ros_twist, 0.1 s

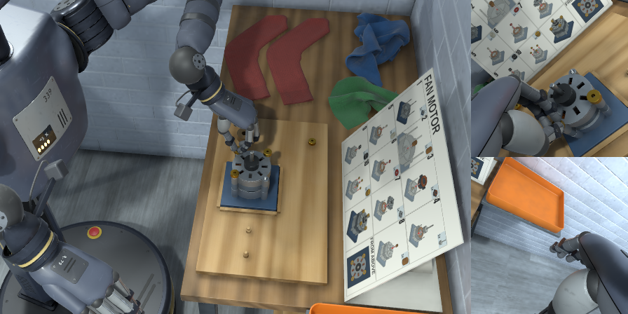R 402 -271 278, 0 0 -100, 100 0 0, 96, tips 15 -12 123, 21 106 124, 4 106 125, -13 107 122, -28 104 102. L 424 208 121, 1 -1 -100, -99 -16 -1, 0, tips 21 -40 122, 24 -55 124, 6 -54 124, -10 -42 56, -22 -42 51. Camera 720 -523 1049, -24 58 -78, 92 38 0

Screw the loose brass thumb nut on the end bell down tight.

right_twist: {linear: {x: 0.000, y: 0.000, z: 0.000}, angular: {x: 0.00, y: 0.00, z: 0.00}}
right_gripper: {position: 0.096}
right_thumb: {thumb_x: 0.000, thumb_y: 0.000, thumb_z: 0.000}
right_index: {index_x: 0.000, index_y: 0.000, index_z: 0.000}
right_middle: {middle_x: 0.000, middle_y: 0.000, middle_z: 0.000}
right_ring: {ring_x: 0.000, ring_y: 0.000, ring_z: 0.000}
right_little: {little_x: 0.000, little_y: 0.000, little_z: 0.000}
left_twist: {linear: {x: -0.001, y: 0.000, z: 0.000}, angular: {x: 0.00, y: 0.00, z: 0.00}}
left_gripper: {position: 0.000}
left_thumb: {thumb_x: 0.000, thumb_y: 0.000, thumb_z: 0.000}
left_index: {index_x: 0.000, index_y: 0.000, index_z: 0.000}
left_middle: {middle_x: 0.000, middle_y: 0.000, middle_z: 0.000}
left_ring: {ring_x: 0.000, ring_y: 0.000, ring_z: 0.000}
left_little: {little_x: 0.000, little_y: 0.000, little_z: 0.000}
